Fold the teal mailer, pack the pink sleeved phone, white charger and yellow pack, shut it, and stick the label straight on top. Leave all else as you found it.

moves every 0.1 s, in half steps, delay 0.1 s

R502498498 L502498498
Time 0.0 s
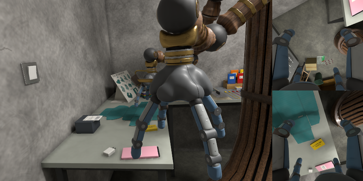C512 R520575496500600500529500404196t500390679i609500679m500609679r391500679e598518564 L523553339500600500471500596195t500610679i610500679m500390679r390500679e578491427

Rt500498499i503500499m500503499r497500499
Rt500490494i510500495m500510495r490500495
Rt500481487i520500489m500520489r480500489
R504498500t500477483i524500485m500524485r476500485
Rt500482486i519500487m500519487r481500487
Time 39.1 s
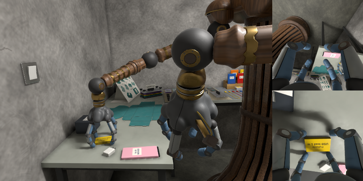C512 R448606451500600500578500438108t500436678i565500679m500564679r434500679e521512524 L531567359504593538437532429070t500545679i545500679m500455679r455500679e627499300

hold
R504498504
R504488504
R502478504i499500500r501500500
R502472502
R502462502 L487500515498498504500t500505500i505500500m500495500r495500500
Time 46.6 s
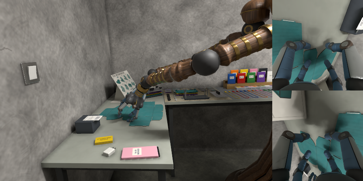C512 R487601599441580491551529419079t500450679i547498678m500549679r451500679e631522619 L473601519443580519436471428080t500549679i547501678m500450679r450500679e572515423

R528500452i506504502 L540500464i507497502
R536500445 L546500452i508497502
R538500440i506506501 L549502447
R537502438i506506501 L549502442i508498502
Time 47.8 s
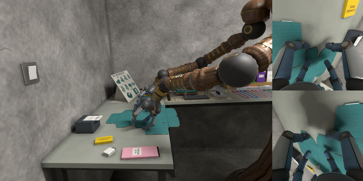C512 R505600561440580492551530419079t500450679i550499679m500549679r451500679e638533617 L498600483442579519436471428080t500549679i549499678m500450679r450500679e582520376

R514504427 L518504430
R511504428 L516504431i509499502
R511504428i504506501 L516504431
R510504433 L515504435i509500502
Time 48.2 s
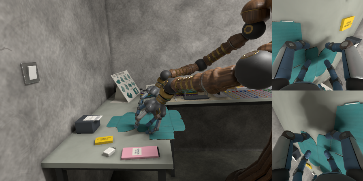C512 R507600548441580492551530419079t500450679i550500678m500549679r451500679e635535613 L501600470442580519436471428080t500549679i549500678m500450679r450500679e586519366

R511504441 L513504442i510500502
R509504454 L512504455
R508504468 L510504469
R506504481i504506502 L507504483i510499503
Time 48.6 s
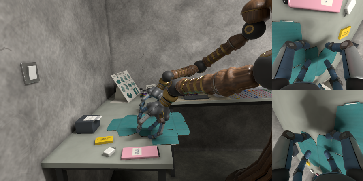C512 R509600537441580492551530419079t500450679i550500678m500549679r451500679e631538609 L504600459443580519436471428080t500549679i549500678m500450679r450500679e592518356

hold
R502504495
Ri504506501
Li511499502
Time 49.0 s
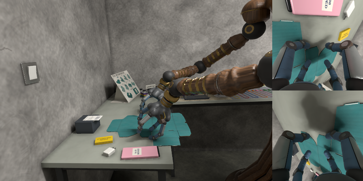C512 R510600535441580492551529419079t500450679i549501679m500549679r451500679e631539608 L504600457443580519436471428080t500549679i549500679m500450679r450500679e593517355

Ri503504501m500499500 Lt500499500i508499502
R501490497t500504500i501501500m500496500r504500500 L503488497t500493500i496499501m500506500r506500500
R499468498i500499500 L504464494501500502500t500488500i489500500m500511500r511500500
R496458501493504498500t500501500m500499500r501500500 L532458482495494510500t500487500i486500499m500512500r512500500
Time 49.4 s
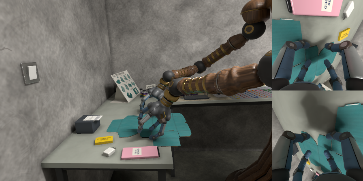C512 R509599534441580491551529419075t500452679i551502679m500547679r452500679e631538608 L504599456443580519436471428072t500545679i549500680m500453679r453500679e593517354

R496468501489508493500t500506498i487499497m500490497r509500497 L575472467490486520500t500487500i485500499m500512500r512500500
R495480504486510490500t500514495i476500492m500479492r520500493 L605486456488482527500t500494500i494500500m500511500r511500500e554546466
R493488505483512489500t500501501i498500501m500501501r500500501 L614494451485480531500t500496500i494500500m500505500r505500500
R491494505481512490500t500502500i497500500m500498500r503500500 L616498450486478533500t500498499i498500499m500501499r501500499
